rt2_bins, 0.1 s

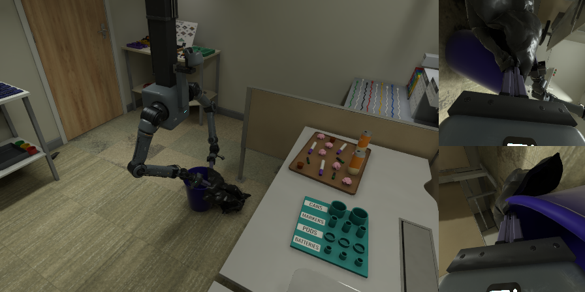R 331 -50 271, 78 38 -50, -45 -22 -87, 2. L 256 153 251, 27 -92 -28, 8 -27 96, 2. Base. Camera 915 -1366 1581, -30 77 -56, 92 39 4

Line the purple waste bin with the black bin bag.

0 127 128 132 128 128 128 255 128 128 128 128 128 128 255 128 128 128
